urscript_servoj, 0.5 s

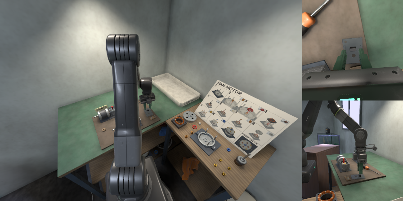R joints 19 43 88 0 48 -19, 509 -220 908, 0 0 -100, 1 -100 0, 30. Torso joints 479. Camera -89 -30 1528, 71 -26 -66, -35 -94 0
servoj([0.3255, 0.7505, 1.5431, 0.0000, 0.8445, -0.3399])
rq_move(185)
set_torso([0.479])

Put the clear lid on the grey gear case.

servoj([0.3265, 0.7934, 1.5504, 0.0002, 0.7946, -0.3411])
